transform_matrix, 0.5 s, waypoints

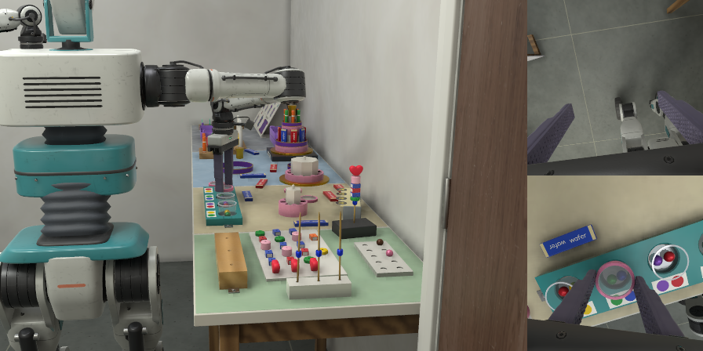R 374 -377 59, 0 0 -100, -89 46 0, 59. L 406 172 312, 0 0 -100, 0 -100 0, 128. Base. Camera -1486 -282 556, 96 -11 -24, -12 -99 0
right matrix: -0.461 -0.887 0.000 0.374 -0.887 0.461 -0.002 -0.377 0.002 -0.001 -1.000 0.059; gripper: 0.059
left matrix: 1.000 0.002 0.000 0.406 0.002 -1.000 -0.001 0.172 0.000 0.001 -1.000 0.312; gripper: 0.128
base: 0.000 0.000 0.000

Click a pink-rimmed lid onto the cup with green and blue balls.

right matrix: -0.518 -0.856 0.001 0.374 -0.856 0.518 0.008 -0.378 -0.007 0.003 -1.000 0.060; gripper: 0.053
